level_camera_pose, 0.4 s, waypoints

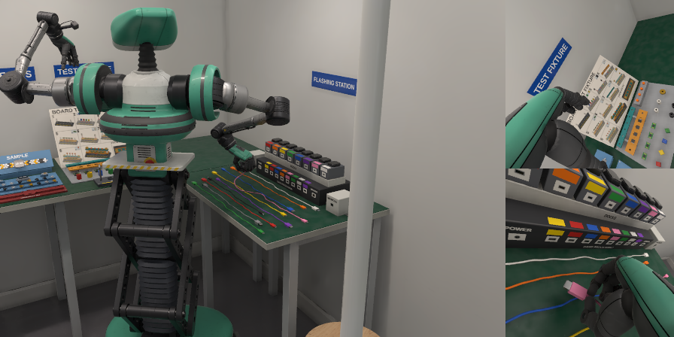R -34 709 2021, 2 100 3, 98 -1 -21, 0, tips 18 40 106, 19 55 108, 7 43 71, -10 40 63, -21 39 57. L -784 253 2118, 0 100 0, -12 0 -99, 96, tips 15 12 123, 21 -106 124, 4 -106 125, -13 -107 122, -28 -104 102. Base. Camera 763, 0 32 95, 100 0 0
R491677755502600503598499479000t500500500i500500500m500500500r500500500l500500500 L304563780500600500488500401096t500500500i500500500m500500500r500500500l500500500 B500500500

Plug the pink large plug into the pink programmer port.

R502677745503600504586499449000t501504498i501496498
